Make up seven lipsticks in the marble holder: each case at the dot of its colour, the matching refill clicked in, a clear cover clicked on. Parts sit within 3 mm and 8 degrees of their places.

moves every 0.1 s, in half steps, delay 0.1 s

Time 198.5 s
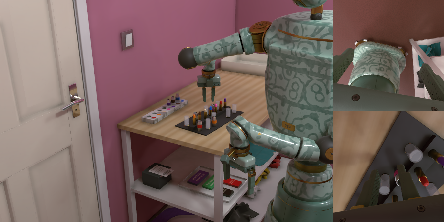C522 R545683731500600500600500503031e519609666 L555697556499600499445500584110e625657542

R513498480498532499500
R512500481500532500500
R509500485500532500500
R508498486500532500500
R507498488500534500500
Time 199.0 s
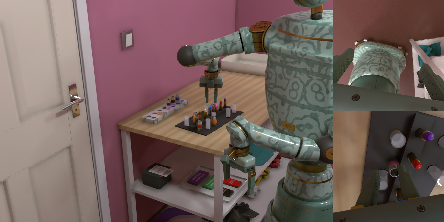C522 R548683726500600500596500472031e518606665 L555697556499600499445500584110e625657542

R506500490500534500500
R505500491500530500500
R505498496500518500500
hold
hold
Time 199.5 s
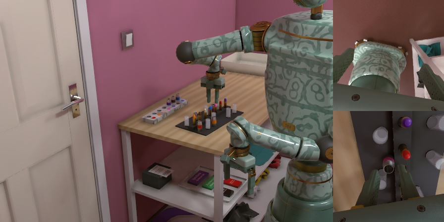C522 R550683724500600500585500448031e517603665 L555697556499600499445500584110e625657542

hold
R502520501
R502540501
R502546501
R502538501
